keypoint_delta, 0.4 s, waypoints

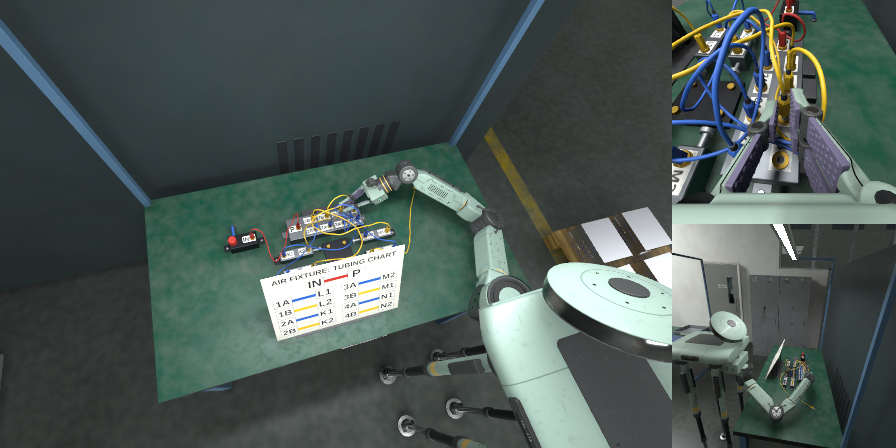R 125 1108 597, -81 48 -33, -37 2 93, 12. Base. Camera 1189, 7 90 43, 100 -8 0

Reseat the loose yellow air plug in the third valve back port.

R499512500497501510505501488 B500500500
